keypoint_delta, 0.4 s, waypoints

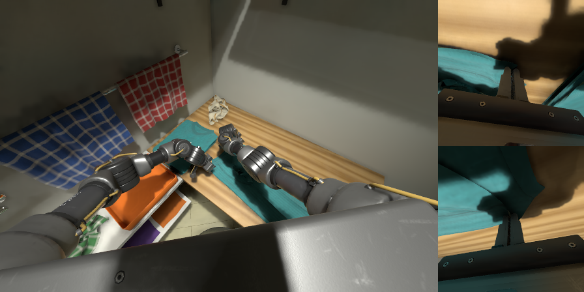R 130 756 564, 41 86 29, -67 7 73, 2. L -45 756 394, 32 92 21, -68 7 73, 3. Base. Head -9 54. Camera 775, 0 81 58, 100 0 0

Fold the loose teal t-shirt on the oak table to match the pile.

R503491499496500502503500495 L502492497496501503502500496 B500500500 E500500
